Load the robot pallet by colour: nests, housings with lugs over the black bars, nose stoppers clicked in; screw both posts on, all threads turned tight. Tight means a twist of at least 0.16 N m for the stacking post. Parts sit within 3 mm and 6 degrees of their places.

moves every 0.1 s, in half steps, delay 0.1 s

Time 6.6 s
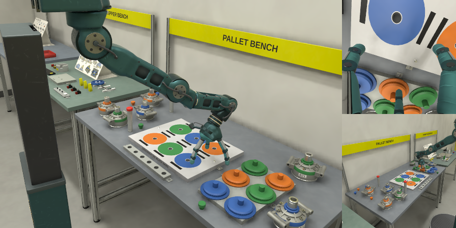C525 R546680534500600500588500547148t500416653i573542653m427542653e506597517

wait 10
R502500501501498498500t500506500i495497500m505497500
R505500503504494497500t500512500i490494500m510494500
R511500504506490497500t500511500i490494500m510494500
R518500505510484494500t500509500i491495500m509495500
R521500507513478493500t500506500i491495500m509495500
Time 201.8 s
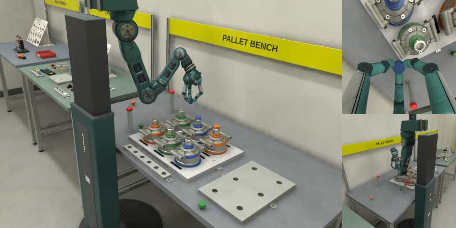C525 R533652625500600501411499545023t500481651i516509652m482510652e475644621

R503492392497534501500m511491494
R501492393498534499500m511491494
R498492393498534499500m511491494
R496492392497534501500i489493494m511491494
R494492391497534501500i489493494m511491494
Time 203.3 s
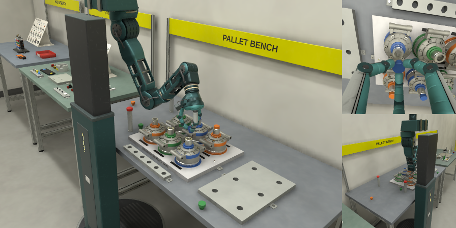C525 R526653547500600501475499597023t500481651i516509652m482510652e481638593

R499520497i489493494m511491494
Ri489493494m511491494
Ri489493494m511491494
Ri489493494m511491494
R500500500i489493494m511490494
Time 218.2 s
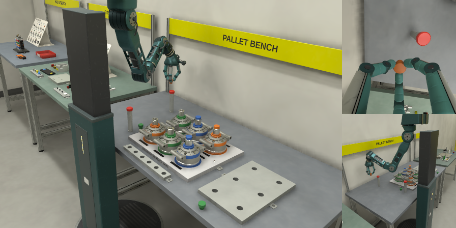C525 R501651711500600500408500460022t500483652i518510652m482510652e461625650

B475499561
R498498499 B472498567
R500500500 B470498573
B470498574
B470498573
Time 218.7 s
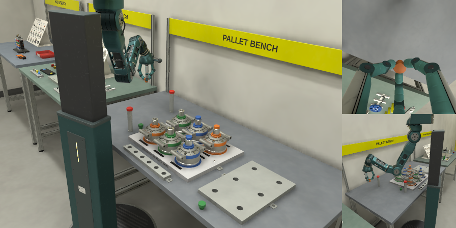C525 R460651713500600500422500438022t500483652i518510652m482510652e437625645

B471498571
B473498566
B477499558
B481499547
B485499537
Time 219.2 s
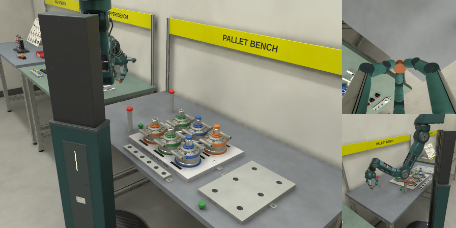C525 R424651705500600500438500421022t500483652i518510652m482510652e418625634

R503502502 B490499525
R503500502 B495500512
R505500503 B494500506
B486499508
B473499514
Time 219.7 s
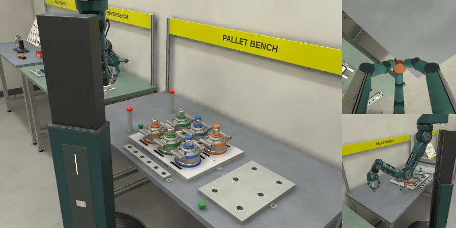C525 R417651702500600500442500418022t500483652i518510652m482510652e415625631

B461499517
B451499520
R495494488 B444499525
B439498528
B436498530
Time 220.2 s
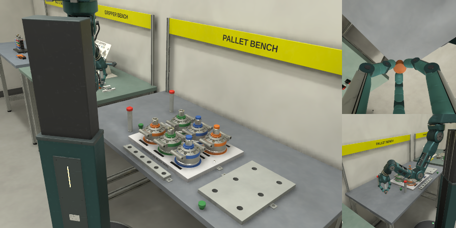C525 R400651677500600500450500414022t500483652i518510652m482510652e405625609

B436498529
B438498529
B444498527
B451499523
B460499518
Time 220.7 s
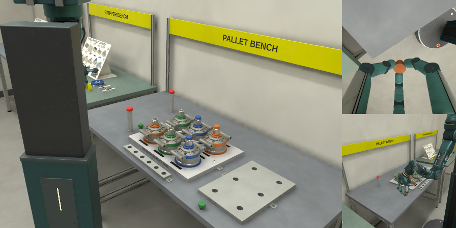C525 R382651642500600500460500409022t500483652i518510652m482510652e395625575

B471500513
R502504508 B483500507
hold
hold
hold
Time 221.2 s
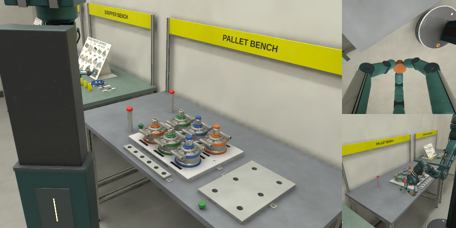C525 R378651631500600500462500407022t500483652i518510652m482510652e392625561

hold
hold
hold
hold
hold
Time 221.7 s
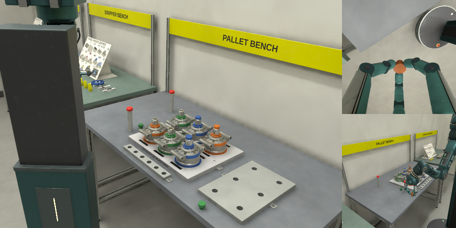C525 R378651631500600500463500407022t500483652i518510652m482510652e392625561

hold
R508500498500502500500
R520498493500506500500
R540498486500510500500
R557500479500514500500
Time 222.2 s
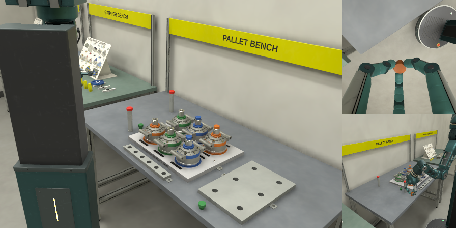C525 R382651630500600500459500409022t500483652i518510652m482510652e394626559

R576500474500518500500
R593498469500522500500
R601498467498526499500
R602498465498526499500
R602498465500526500500
